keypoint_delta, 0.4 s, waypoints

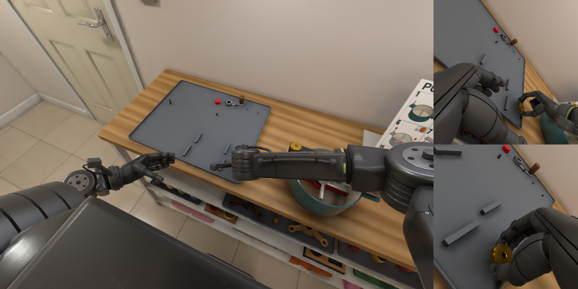R 72 565 324, 0 100 0, 16 -1 99, 19, tips 13 22 104, 20 53 105, 5 54 105, -8 34 51, -17 33 46. L -139 463 260, 99 3 -12, -10 -36 -93, 81, tips 13 10 103, 18 -89 104, 3 -90 105, -11 -90 102, -24 -88 86. Base. Camera 589, 0 81 59, 100 0 0

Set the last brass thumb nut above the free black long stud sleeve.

R530410490502500515498500485t502522492i498489496m499489495r500501497l500500498 L501500500 B500500500
